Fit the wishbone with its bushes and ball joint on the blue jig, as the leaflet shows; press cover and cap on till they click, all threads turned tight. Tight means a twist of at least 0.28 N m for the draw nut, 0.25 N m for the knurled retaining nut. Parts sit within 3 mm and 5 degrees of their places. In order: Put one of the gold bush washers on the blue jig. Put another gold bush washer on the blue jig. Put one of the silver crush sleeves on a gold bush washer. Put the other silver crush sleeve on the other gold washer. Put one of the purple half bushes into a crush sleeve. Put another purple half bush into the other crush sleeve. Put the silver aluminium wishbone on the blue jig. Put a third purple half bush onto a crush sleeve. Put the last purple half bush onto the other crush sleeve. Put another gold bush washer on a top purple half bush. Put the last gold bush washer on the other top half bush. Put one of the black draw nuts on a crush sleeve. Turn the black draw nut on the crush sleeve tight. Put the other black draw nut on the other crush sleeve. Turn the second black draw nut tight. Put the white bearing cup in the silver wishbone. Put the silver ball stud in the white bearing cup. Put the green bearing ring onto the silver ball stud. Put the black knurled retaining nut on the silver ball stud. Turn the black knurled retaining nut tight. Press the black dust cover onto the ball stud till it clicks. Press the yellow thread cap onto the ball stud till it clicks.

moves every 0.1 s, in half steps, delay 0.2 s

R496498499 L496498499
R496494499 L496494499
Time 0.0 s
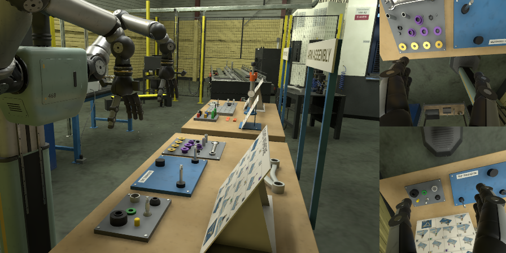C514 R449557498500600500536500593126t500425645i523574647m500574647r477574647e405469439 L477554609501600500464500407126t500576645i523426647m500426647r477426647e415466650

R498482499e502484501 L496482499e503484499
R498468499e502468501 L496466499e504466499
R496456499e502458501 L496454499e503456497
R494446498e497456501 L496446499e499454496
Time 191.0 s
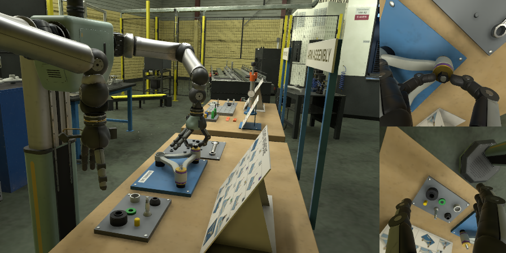C514 R439587451500600501454499589126t500425645i523574647m500574647r477574647e379488419 L513604571500600496584502554025t500522628i523397629m500480631r477397629e496505639

L499498502499390502500
L499500502499392504500e501502496
L499498502499392504500e503490497
L499498502501390503500t500498501m500502500
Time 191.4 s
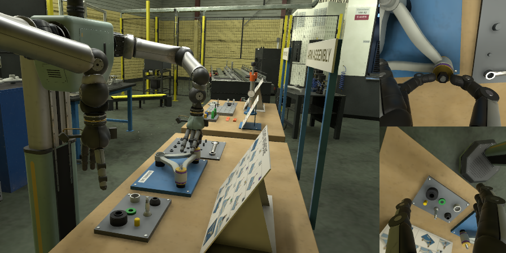C514 R439587451500600501454499589126t500425645i523574647m500574647r477574647e379488419 L513604571500600496517504598025t500522628i523397629m500480631r477397629e495507640

L497498501501390503500t500495501m500505500e501498496
L497500501499390502500m500505500
L499498502499390502500t500496500m500504500e500496500
L499500504499398504500t500499498m500503498e501494496
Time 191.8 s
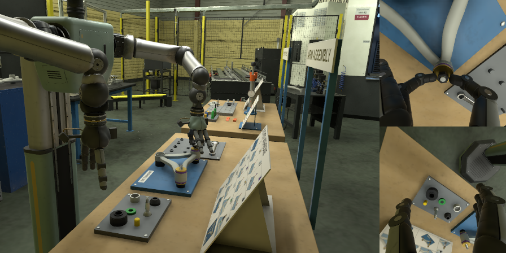C514 R439587451500600501454499589126t500425645i523574647m500574647r477574647e379489419 L513604571500600496439503579019t500520630i523397629m500483631r477397629e495507640

L499498502499438502500t500496497i500503502m500509495r500503502
L497498501500488500500t500493495i500506505m500513492r500506505
L497498501501542498500i500506505m500511494r500506505
L497498501501584498500t500495498i500506505m500507497r500506505
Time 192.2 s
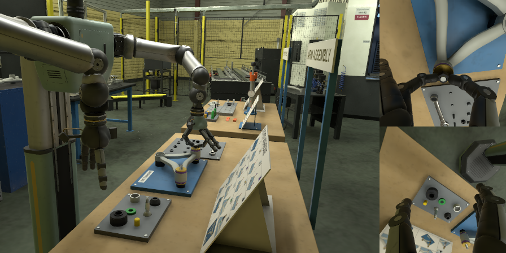C514 R439587451500600501454499589126t500425645i523574647m500574647r477574647e379488419 L513604571500600496410502543015t500518628i523400632m500486630r477400632e495506640

L497498501499604497500t500496499i500506505m500506498r500506505e506476489
Re504496499 L497498501499608497500t500495498i500507505m500508497r500507505
L497496503499608497500t500494497i500507505m500510495r500507505e503478492
L499498504499606497500t500493497i500504503m500512494r500504503
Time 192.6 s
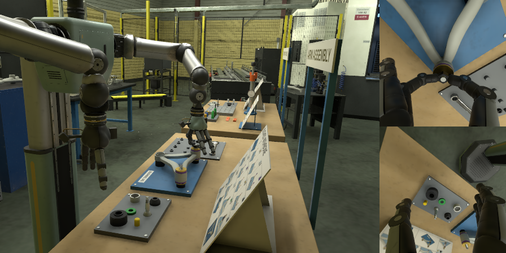C514 R439587451500600501454499589126t500425645i523574647m500574647r477574647e379489419 L513604570500600496460504592015t500518628i523407637m500485630r477407637e496502638

L499500504501606496500i500504502m500512493r500504502e503498492
Re506496500 L499498504501606496500i500501501m500513493r500501501
L499498504499606497500m500512494
L499500504499606497500i500502501r500502501
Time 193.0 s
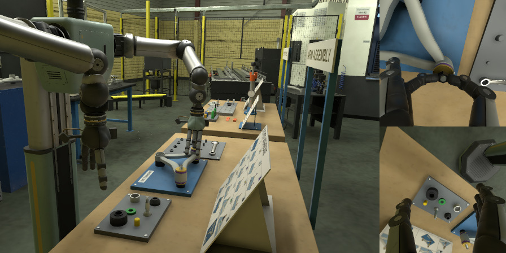C514 R439587451500600501454499589126t500425645i523574647m500574647r477574647e379489419 L513604570500600496538503592014t500517628i523413641m500486630r477413641e496499637

L498500506499608496500t500495497i500501500m500511494r500501500
L498498506501608496500m500510494
L500498506501606498500i500502501m500510495r500502501
L500498506499606497500t500495498i500505502r500505502
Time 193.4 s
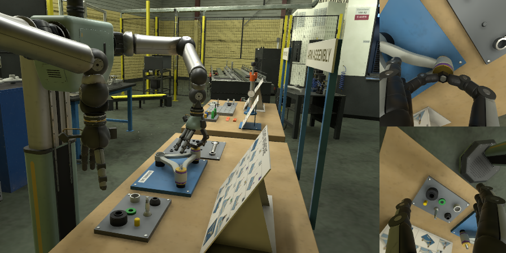C514 R439587451500600501454499589126t500425645i523574647m500574647r477574647e379488419 L512604570500600496593501536014t500517628i523414641m500486630r477414641e497495635

L500498506499606497500i500505503r500505503e501474485
L500498506499606496500i500504502m500510494r500504502
L502498505499608496500i500504502r500504502e500494494
L502498505501606498500i500502501r500502501
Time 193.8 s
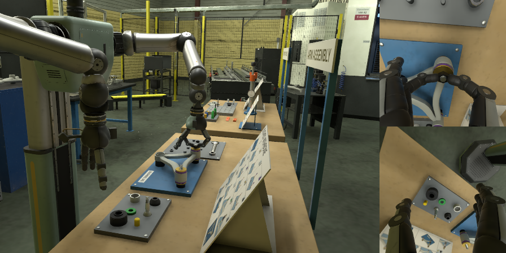C514 R439587451500600501454499589126t500425645i523574647m500574647r477574647e379488419 L512604570500600496591499458014t500518629i523418644m500486630r477418644e497490633

L502498505499604497500
L502498505499606496500t500494497i500502500r500502500e501498498
L502498505499606496500i500501500m500511495r500501500e501508504
L502500505499606497500i500501500m500511494r500502500e500508500
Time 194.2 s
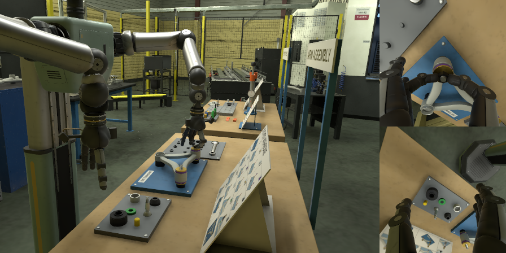C514 R439587451500600501454499589126t500425645i523574647m500574647r477574647e379488419 L512604571500600496533497406014t500518629i523421645m500486630r477421645e497489632

L501498504499606497500e500500500
L501498503499606497500m500510495e500502500
L501500503499606497500e501504498
L501498503499600497500
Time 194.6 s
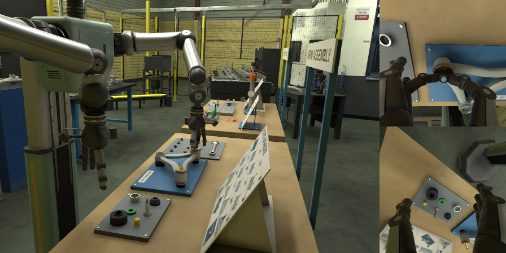C514 R439587451500600501454499589126t500425645i523574647m500574647r477574647e379488419 L513604571500600496455497411014t500518629i523422645m500486630r477423645e497489632

L501498503499562497500
L501498504501522498500
hold
Lt500494497m500509495
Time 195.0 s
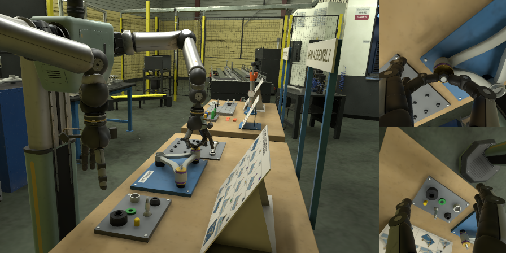C514 R439587451500600501454499589126t500425645i523574647m500574647r477574647e379488419 L513604571500600496419498442014t500518629i523422645m500486630r477423645e497488632

Lt500496498m500506497
Lt500499499m500502499
L501498503500496500500t500501500m500499500
L501498503500494500500
L499500502498492499500m500499500
L499500504498474499500t500501500m500499500
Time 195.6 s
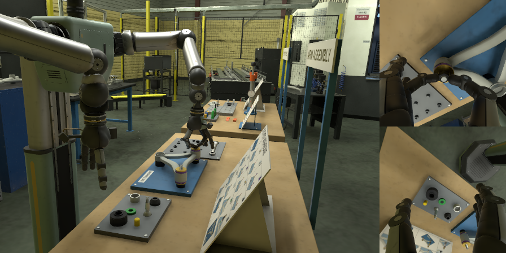C514 R439587451500600501454499589126t500425645i523574647m500574647r477574647e379488419 L513604571500600497419498441017t500520629i523422645m500485630r477423645e497488631

L499500504499450502500t500503500i500497499m500496500r500497499
L499500504501422503500t500504500m500495500
L497498501499400502500t500504500m500496500
L497498501499392502500
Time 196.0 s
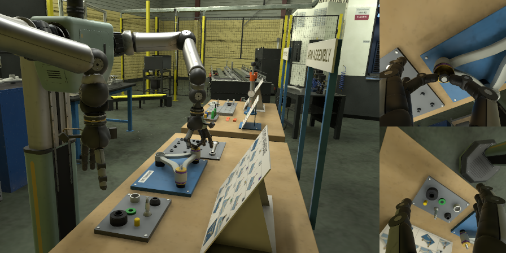C514 R439587451500600501454499589126t500425645i523574647m500574647r477574647e379488419 L513605571500600496438497421021t500522629i523420644m500483630r477422644e497491633

L497498501499390504500t500501500i500494496r500493496
L496500501499390504500t500498500i500487492r500485492
L497500501501390503500i500485491r500484490e499520502
L497500501501392503500i500486490r500486490
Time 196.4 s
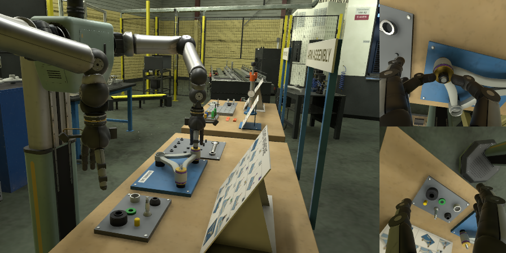C514 R439587451500600501454499589126t500425645i523574647m500574647r477574647e379488419 L513604571500600496515496401027t500524629i523416642m500480631r477417642e497497637

L498498499499392502500i500491493r500491493
L497498501499390502500i500494495r500494495
L497500501501388503500r500497497
L497500501501388504500e499520497
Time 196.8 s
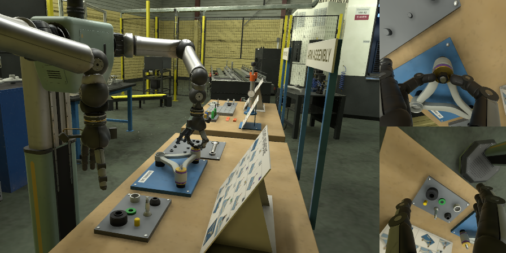C514 R439587451500600501454499589126t500425645i523574647m500574647r477574647e379488419 L513604571500600496583498444025t500522629i523400632m500480631r477400631e496501638

L497498501499390502500
L497498501499392502500r500499499
L497500501499392502500
L500498500501390503500e499518497
